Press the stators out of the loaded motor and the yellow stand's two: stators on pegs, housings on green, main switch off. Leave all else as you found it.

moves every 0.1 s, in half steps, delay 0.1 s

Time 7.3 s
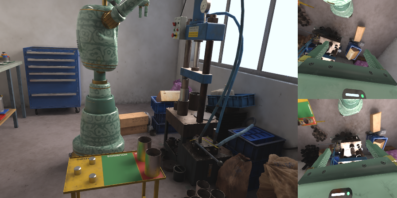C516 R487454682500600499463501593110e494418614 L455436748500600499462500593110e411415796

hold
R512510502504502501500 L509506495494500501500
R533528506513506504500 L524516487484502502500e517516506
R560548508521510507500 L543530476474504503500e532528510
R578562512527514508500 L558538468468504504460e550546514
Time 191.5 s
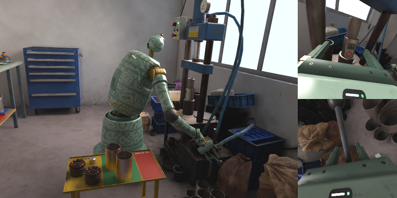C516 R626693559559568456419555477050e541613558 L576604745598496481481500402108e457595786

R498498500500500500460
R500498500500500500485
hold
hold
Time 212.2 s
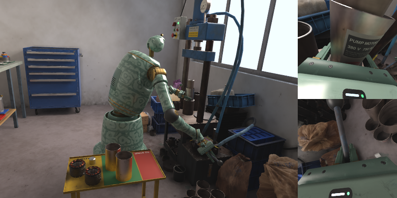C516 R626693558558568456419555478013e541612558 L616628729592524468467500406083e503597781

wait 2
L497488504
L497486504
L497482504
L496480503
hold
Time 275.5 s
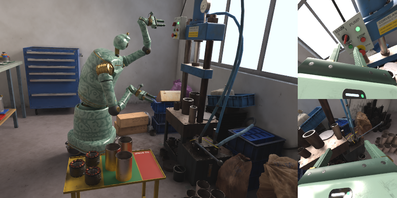C516 R518620671593531480479500402102e440630622 L538456758597500524517571432040e498521775

hold
hold
hold
L517498508
L540498515
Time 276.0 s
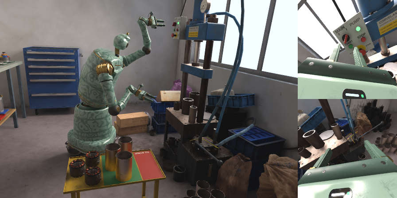C516 R518620671593531480479500402102e440630622 L538456758597500524517571431040e498521775

L562498524
L574498527
L576498528
L572498525
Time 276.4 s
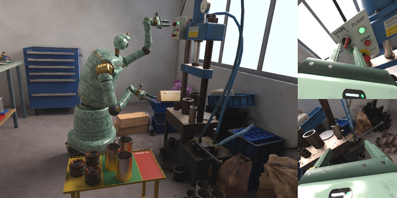C516 R518620671593531480479500402102e440630622 L552456763597500525517571431040e497522780

L557498519
L540498511
L519498506
L504498501500500500460
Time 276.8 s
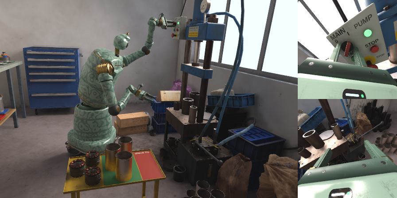C516 R518620671593531480479500402102e440630622 L563456767597500525517571431040e497522781

hold
L498498498
hold
L498498498494500497500
L498498498458500489500
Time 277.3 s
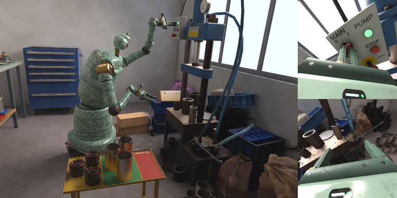C516 R518620672593531480479500402102e440630622 L563456767597500525517570431010e497522781

L498498500418500478500
L498498500396500473500
L498498500391500472500
L498498498391500472500
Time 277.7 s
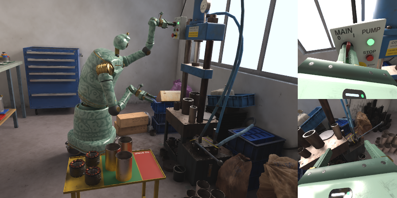C516 R518620672593531480479500402102e440630622 L563456767597500525524528407010e499523778

L498498498391500472500
L498498498391500472500
L498498498398500473500
L498498498435500484500
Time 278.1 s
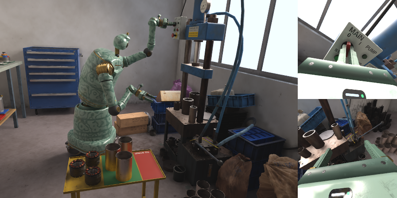C516 R518620672593531480479500402102e440630622 L563456767597500525520442421010e503527768

L498498498475500493500
hold
L498498498494498499530
hold
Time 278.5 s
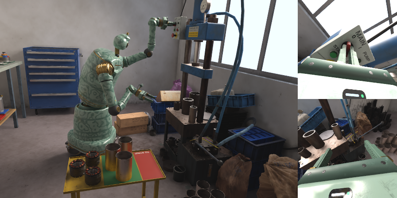C516 R518620672593531480479500402102e440630622 L563456767597500525517429432010e503527767

L498498498496500499500
hold
hold
hold
